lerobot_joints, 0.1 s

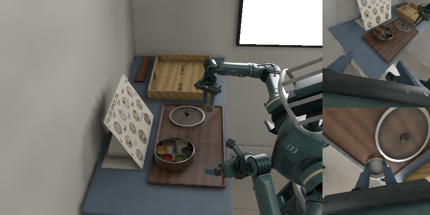R joints 82 102 -71 102 -87 100 -44, 303 -552 125, 0 -1 -100, 71 -70 0, 31. L joints 71 48 -28 126 -82 84 11, 388 104 305, 35 -72 -60, -90 -44 0, 110. Torso joints 371. Base. Camera 662 1112 1257, -6 -82 -57, -100 9 -3
{"right_j1.pos": 81.8, "right_j2.pos": 101.6, "right_j3.pos": -71.2, "right_j4.pos": 102.2, "right_j5.pos": -86.5, "right_j6.pos": 100.2, "right_j7.pos": -44.4, "right_grip.pos": 28, "left_j1.pos": 71.0, "left_j2.pos": 47.8, "left_j3.pos": -28.3, "left_j4.pos": 126.0, "left_j5.pos": -82.1, "left_j6.pos": 83.6, "left_j7.pos": 11.3, "left_grip.pos": 100, "t1.pos": 371.4, "forward.pos": 0.0, "left.pos": 0.0, "turn_left.pos": 0.0}

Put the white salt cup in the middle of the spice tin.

{"right_j1.pos": 81.0, "right_j2.pos": 94.6, "right_j3.pos": -69.4, "right_j4.pos": 104.5, "right_j5.pos": -86.7, "right_j6.pos": 101.2, "right_j7.pos": -35.2, "right_grip.pos": 31, "left_j1.pos": 71.0, "left_j2.pos": 47.8, "left_j3.pos": -28.3, "left_j4.pos": 126.0, "left_j5.pos": -82.1, "left_j6.pos": 83.6, "left_j7.pos": 11.3, "left_grip.pos": 100, "t1.pos": 371.4, "forward.pos": -0.1, "left.pos": 0.0, "turn_left.pos": 0.0}
